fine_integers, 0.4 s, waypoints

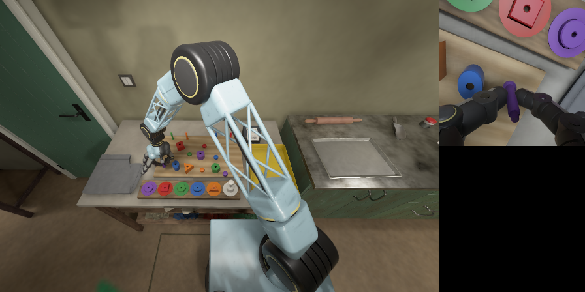R 526 525 126, -4 11 -99, -35 93 12, 5, tips 0 -16 175, 30 108 171, 0 12 177, -30 95 176. Base. Camera 16 203 924, 62 0 -78, 0 -100 0
52599,52547,12575,5567,-30695,-1801,541,0,-1622,17460,3035,10758,17060,0,1249,17677,-3034,9476,17625,0,0,0

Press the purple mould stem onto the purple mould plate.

44741,58255,12237,4428,-30931,-1971,0,0,313,16543,3034,10783,17060,0,-1610,16135,-3034,9437,17642,2,1,2
